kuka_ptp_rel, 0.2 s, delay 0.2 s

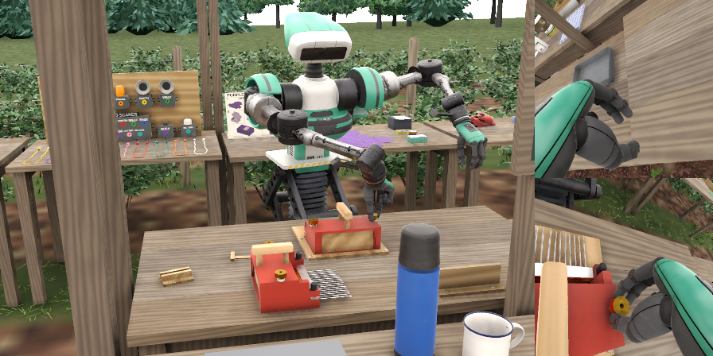R joints 86 5 -86 25 117 -99 -113, 555 -69 938, 0 -1 -100, -69 72 0, 18, tips 16 31 124, 24 64 126, 5 63 125, -10 40 60, -21 40 54. L joints 32 103 -34 126 69 -49 45, 431 379 1008, 0 1 -100, -100 -8 0, 32, tips 15 -23 124, 24 -70 126, 6 -70 125, -10 -40 66, -21 -39 59. Torso joints 292. Base. Camera 1880 -911 1505, -90 35 -28, 37 93 -3

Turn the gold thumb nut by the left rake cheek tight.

R: PTP_REL {A1 -0.27, A2 10.05, A3 -1.76, A4 16.53, A5 -1.17, A6 15.38, A7 21.57}
R: GRIP(2.2)
R: SET_thumb({thumb_x 0.7, thumb_y 1.5, thumb_z -1.0})
R: SET_index({index_x 0.0, index_y -1.0, index_z -0.2})
R: SET_middle({middle_x 0.1, middle_y -0.9, middle_z 0.0})
R: SET_ring({ring_x -0.4, ring_y 0.8, ring_z -1.0})
R: SET_little({little_x -0.2, little_y 0.4, little_z -1.0})
L: PTP_REL {A1 0.03, A2 0.02, A3 0.07, A4 -0.06, A5 0.15, A6 -0.02, A7 -0.11}
L: GRIP(31.8)
